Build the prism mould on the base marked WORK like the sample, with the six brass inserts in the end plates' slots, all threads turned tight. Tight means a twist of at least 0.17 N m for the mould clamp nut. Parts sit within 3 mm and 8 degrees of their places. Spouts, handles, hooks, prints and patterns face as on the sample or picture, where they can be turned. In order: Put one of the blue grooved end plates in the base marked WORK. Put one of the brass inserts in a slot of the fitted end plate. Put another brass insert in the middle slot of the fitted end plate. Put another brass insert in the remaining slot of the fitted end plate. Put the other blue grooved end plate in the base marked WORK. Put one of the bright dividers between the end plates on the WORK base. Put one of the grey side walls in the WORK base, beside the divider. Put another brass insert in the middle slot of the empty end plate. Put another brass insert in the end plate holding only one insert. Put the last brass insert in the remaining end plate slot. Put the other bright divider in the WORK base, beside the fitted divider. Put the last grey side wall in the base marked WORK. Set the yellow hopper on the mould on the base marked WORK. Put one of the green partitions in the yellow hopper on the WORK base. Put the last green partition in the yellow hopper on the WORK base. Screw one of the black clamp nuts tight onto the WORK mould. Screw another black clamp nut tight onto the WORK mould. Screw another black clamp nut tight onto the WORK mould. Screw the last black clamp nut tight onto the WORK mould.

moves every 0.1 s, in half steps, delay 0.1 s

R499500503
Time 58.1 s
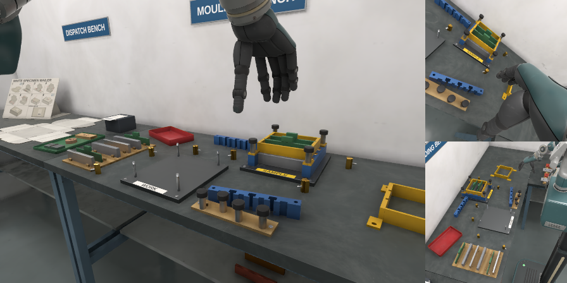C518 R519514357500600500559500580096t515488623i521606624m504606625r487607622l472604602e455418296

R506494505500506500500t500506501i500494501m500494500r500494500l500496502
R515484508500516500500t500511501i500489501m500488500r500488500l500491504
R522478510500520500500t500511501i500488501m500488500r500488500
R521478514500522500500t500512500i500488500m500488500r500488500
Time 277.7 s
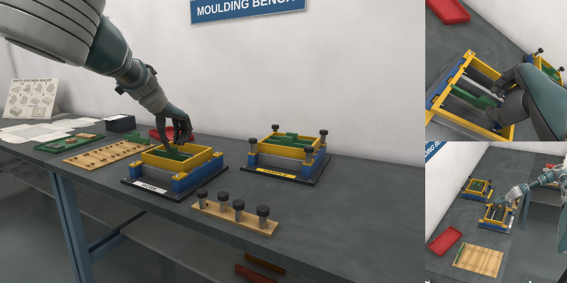C518 R468554432500600505557496582026t515526625i521567625m504567625r488565621l472568610e456483330

R449482577
R439496594497500499500
R435508600
R433512601
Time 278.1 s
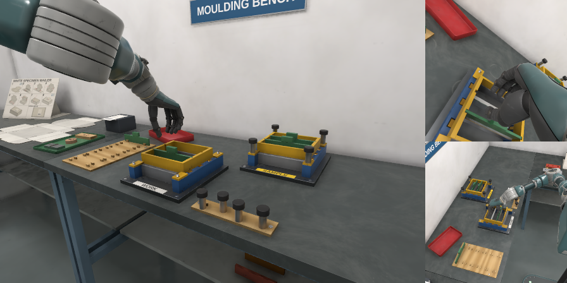C518 R460551446500600504557497582027t515526625i521568625m504568625r487568621l472569610e457491342

R432512599497500499500
R432512599
R433512601e471538610
R433512601500498500500e467528609
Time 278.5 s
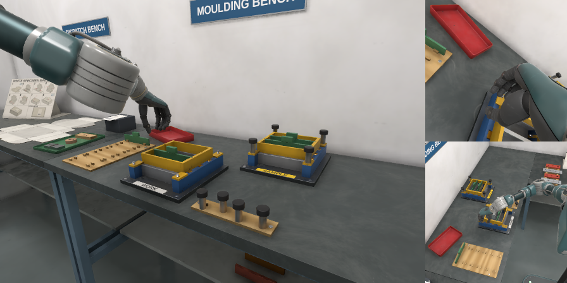C518 R446553467500600502557498582027t515526625i521568625m504568625r487568621l472569610e453505365

R435512600499498498500e458524607
R433514601497500499500e450520608
R433512601e445512605
R433512601e438506603
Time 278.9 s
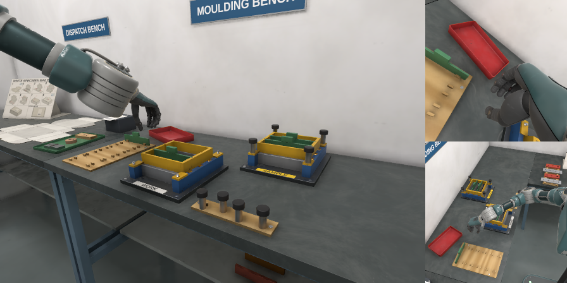C518 R433557489500600501556499583027t515526625i521568625m504568625r487568621l472569610e444510389

R434512598499498498500e432500599
R438520591e429496589
R447526579e432494578
R464530553
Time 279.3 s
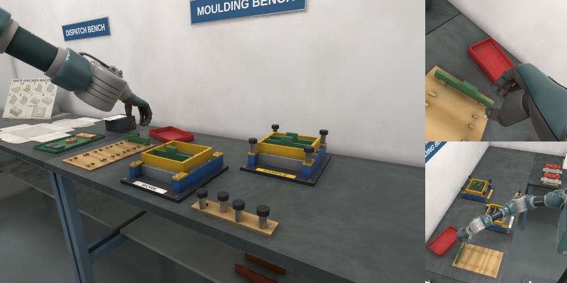C518 R420560510501600499556500583027t515526625i521568625m504568625r487568621l472569610e430510410

R481530525
R494520506
hold
R497500499500500500500
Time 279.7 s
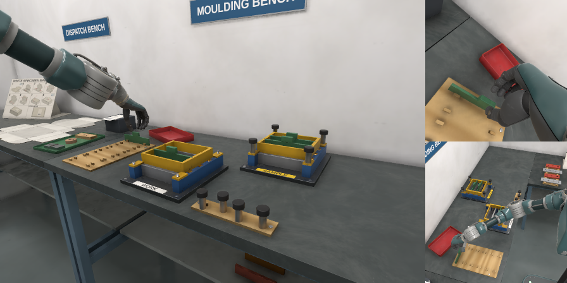C518 R415566518501600500556500583027t515526625i521568625m504568625r487568621l472569610e423510417

hold
R497500499t500505500i500498500m500497500r500498500l500497500
R499506498t500507500i500496500m500495500r500496500l500495500
R499516496t500507500i500496500m500495500r500496500l500494500
R499526496501500502500t500506500i500496500m500495500r500496500l500494500
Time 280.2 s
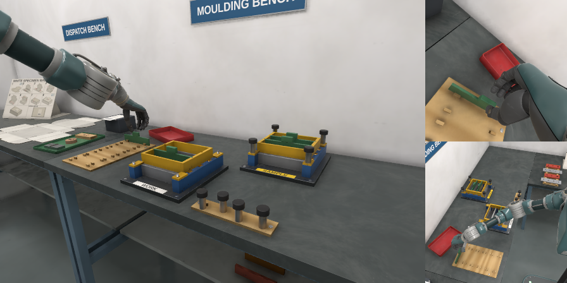C518 R415566518501600500556500583021t515530625i521566625m504565625r488566621l472567610e422511416

R497528499t500505500i500496500m500495500r500496500l500494500
R497518499t500505500i500496500m500495500r500496500l500494500
Rt500505500i500495500m500495500r500496500l501494500
Rt500500499i500495500m500500499r500496500l501494500
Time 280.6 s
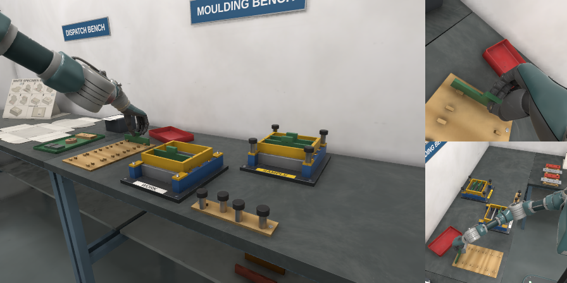C518 R415571517500600500556500583010t515536625i521561625m504560626r488561621l472559610e421512416

Ri500497500r500496500
Rt501510497i500498499m500497499r500494500l500500499
Rt502517495i500496498m500495499
Rt502521493i500493497m500494498
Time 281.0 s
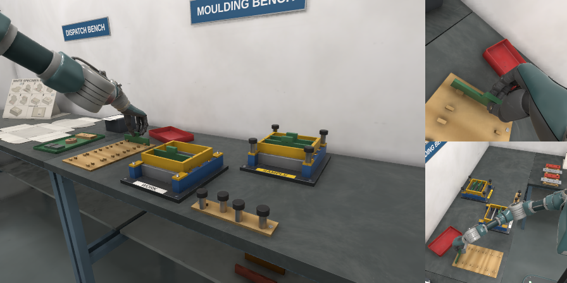C518 R415572517500600500556500583008t515535624i521559626m504559625r487556621l473554609e421512416

R497496499t502518494i499491497m500493497
R498482501m500492497
R499466498
R508452487
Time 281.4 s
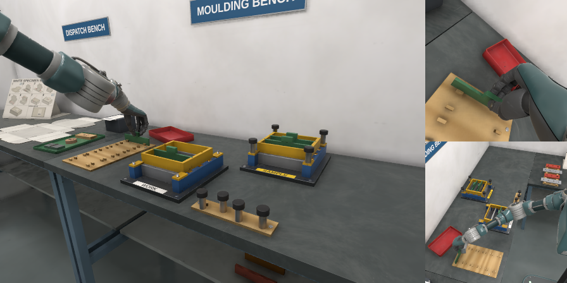C518 R415571517500600500556500583006t515538624i521560626m503560626r488553621l472556609e421512416

R518448471499500498500
R538448448e556488459
R554454431e567488439
R564460417e569490426
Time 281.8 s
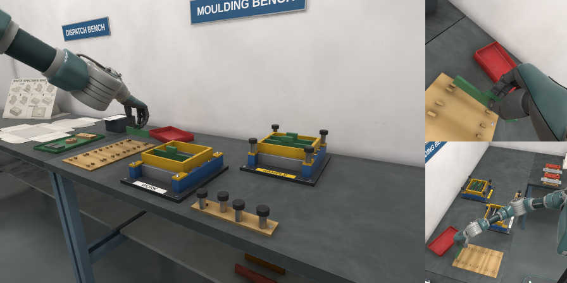C518 R420561512501600500556500583006t516539624i520560626m503559626r488553621l472556609e429510411

R565464415497500499500t500516494i500489496e563490421
R565468413e559486421
R565468415e556480418
R565468415497500499500
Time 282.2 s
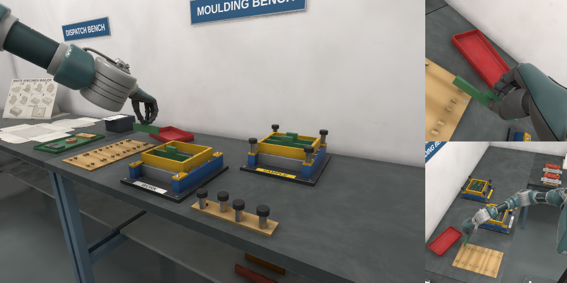C518 R434553494502600499556500583006t515538624i521560626m503559626r488553621l472556609e443508394

R565468415
R567474412499500498500
R566484410499500498500t500516494m501492496
R568490410497500497500
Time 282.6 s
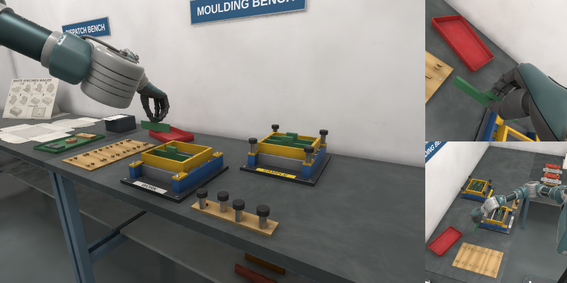C518 R448547475502600499556500583006t515538624i521560626m503559626r488553621l472556609e453503374

R569494411e523456407
R569494411
R567496412
R561504420499500498500
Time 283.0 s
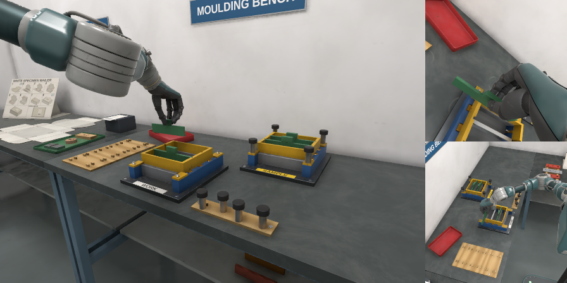C518 R463545456504600497556500583006t515538624i521560625m504559626r488553621l472556609e457495354

R550512432
R532518456497500499500
R516522476
R504516492
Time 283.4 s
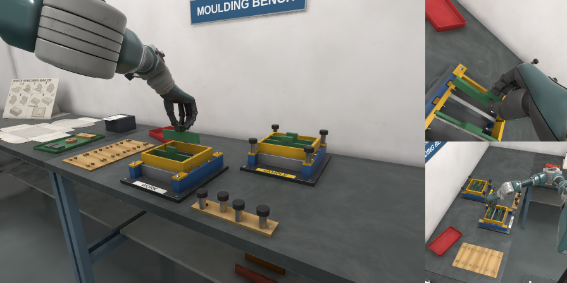C518 R474548442504600497556500583006t515538624i521560625m504559625r488553621l472556609e457488341

hold
hold
hold
R497500497502496499500t499516494m501492496
R497502497504492499500
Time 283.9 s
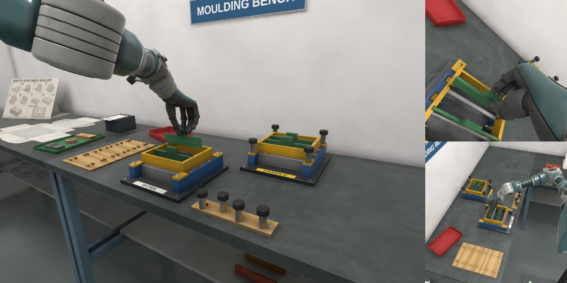C518 R475550441504600496555501583006t515538624i521560625m504559625r488553621l472556609e457488340

R497502497506490498500
R497502497504492499500
R497500497502494499500
hold
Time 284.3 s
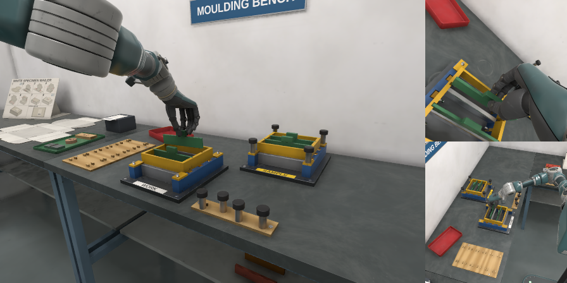C518 R475551440505600499550498586006t515538624i521559625m504559625r488553621l472556609e457487338

hold
hold
R496502501500504500500
R496506501500506500500
R496510501
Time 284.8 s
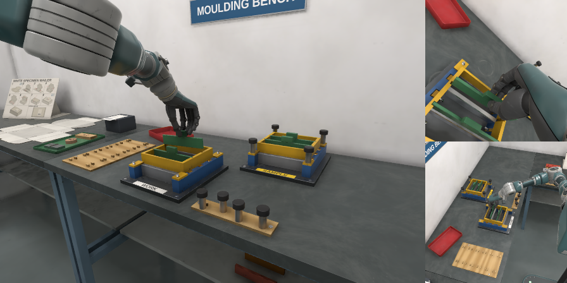C518 R475551440505600500551498586006t515538624i521559625m504559625r488553621l472556609e457488338

R496508501
R492504502
R492500502
R494502502501500502500
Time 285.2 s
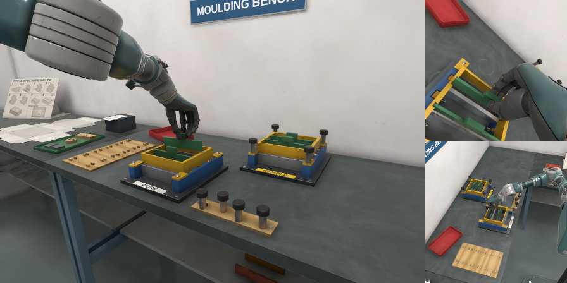C518 R475553441505600499552498586006t515538624i521559625m504559625r488553621l472556609e457488339

R497504499504500505500
R501506497504500505500t499515495i500490497m500491496
R503504497503500503500
hold
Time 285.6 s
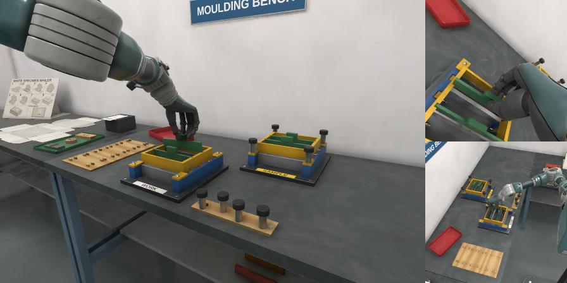C518 R475554441502600501552498586006t515538625i521559625m504559625r488553621l472556609e457489338

R497498499
hold
hold
R497504499501500504500
R500510500500500508500
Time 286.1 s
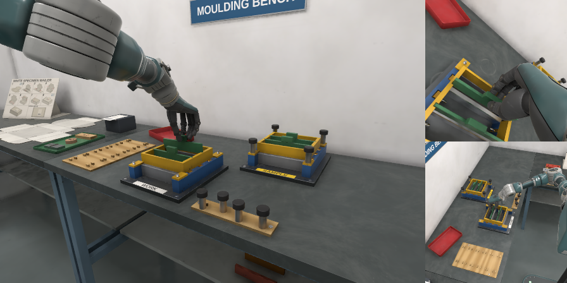C518 R475555441501600502552498586006t515537625i522559626m503558625r488553621l472556609e457488338

R500518500
R498522501
R496520499
R497514497
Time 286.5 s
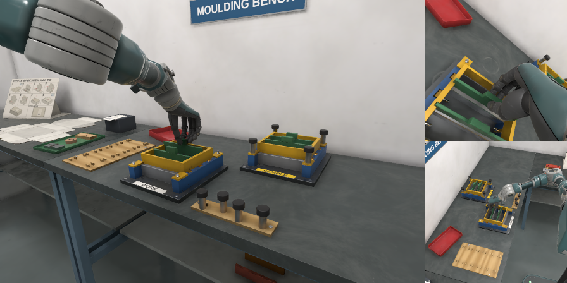C518 R475558441498600502552500586006t515537625i522558626m503558625r488553621l472556609e456490339

R497508499
R496504499
hold
hold
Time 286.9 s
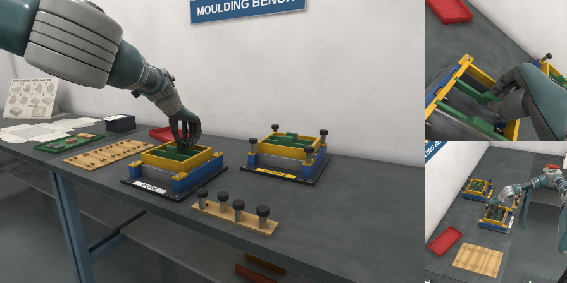C518 R475561441498600502552500585006t514537625i522558625m503558625r488553621l472556609e456491339

hold
R498500501t500508498i499496499m501495498
Rt500499500i500499500m500499500
Ri500501500m500501500r500501500l500501500
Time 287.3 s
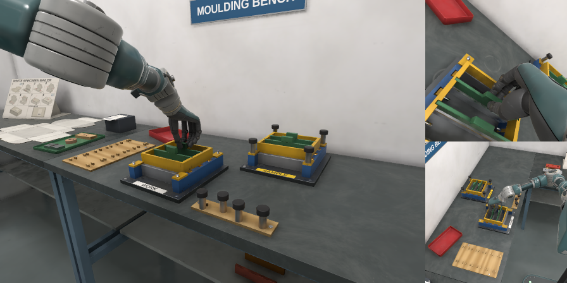C518 R475561441498600502552499585007t515536625i521559626m504558625r488553621l472556609e456491339

Rt500499500i500502500m500502500r500502500l500502500
Rt500499500i500503500m500503500r500503500l500503500
R497496499t500498500i500503500m500503500r500504500l500504500
R497484499t500493500i500506500m500506500r500509500l500508500
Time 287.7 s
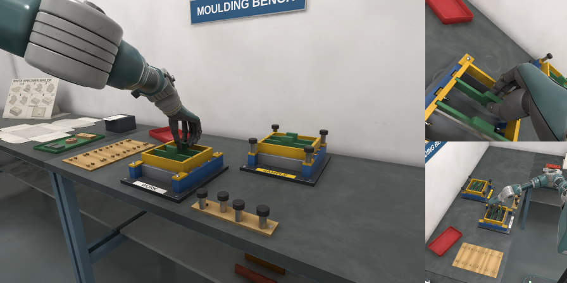C518 R475561441498600502552500586012t515534625i521562626m504561625r488556621l472559609e456491339

R497470499t500494499i500504500m500504500r500509500l500508500
R498462494500498500500i500502500r500507500l500506500
R503462484500492500500
R515472466500482500500
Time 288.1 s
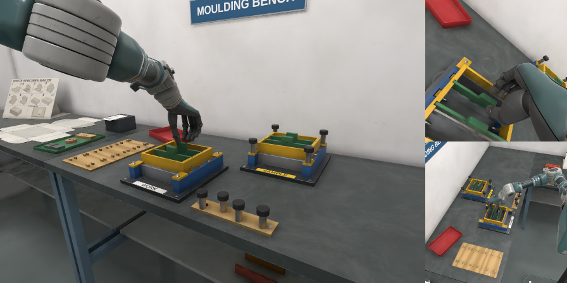C518 R476554439498600502550500587022t515528624i521565626m504565625r487565621l472567609e457487337

R526486448500474500500l500501500
R530500440500470500500
R528508443500470500500
R522510455500478500500
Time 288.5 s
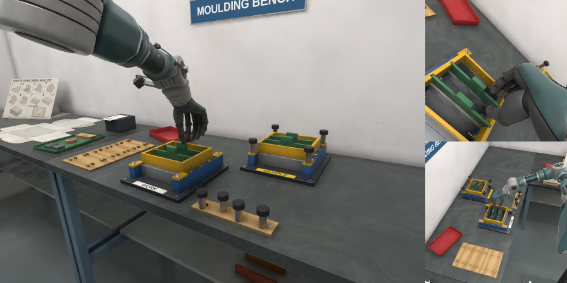C518 R481553429497600501534500594022t515528624i521565626m504565625r487565621l472567609e456480331

R514508471500486500500
R504504486500492500500
R499500496
hold
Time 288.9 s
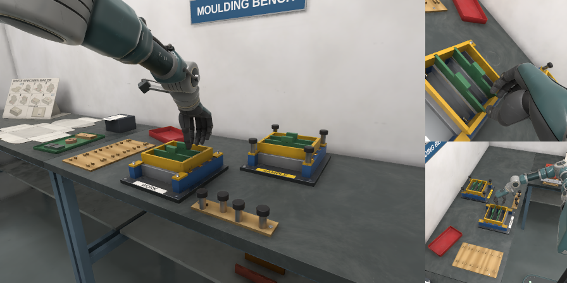C518 R484555424497600501524500597022t515528624i521565626m504565625r487565621l472567609e456477327

hold
Ri500502500
Rt500491502i500512502m500507501r500495498l500499500
Rt500476502i501525502m501520502r501482485l503487495
Rt500466500i502534499m502531502r502473463l507473479
Rt501469497m503531499r503481453l507473460
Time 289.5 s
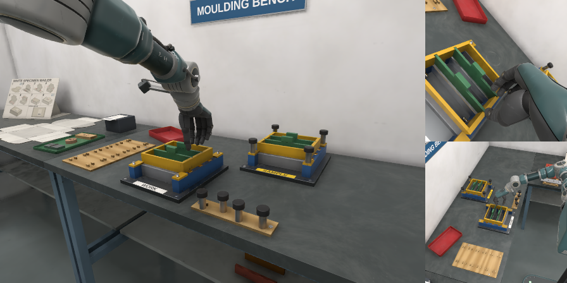C518 R484555424497600501524500597041t515519626i522578628m504573627r488558617l473564608e456477327

Ri501516496m502522497l503486459
Ri501506498l500499476
Rt500497499l499503491
Rr500501496l500501496
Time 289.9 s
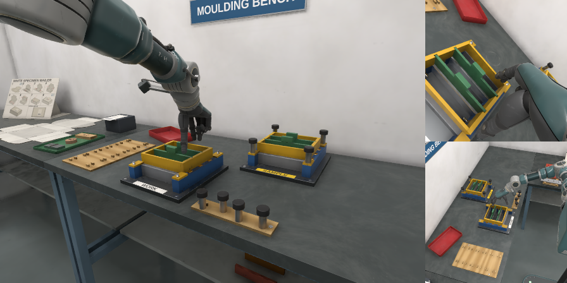C518 R484555424497600501524500597096t515488623i523603625m506605625r491539570l479539563e456477327

R499498496t500505501i500495500m500493500
R504496486t500511501i500490500m500488500
R513494473499498498500t500515501i500491500m500487500
R517496461499496498500t499513500i500494498m500487500
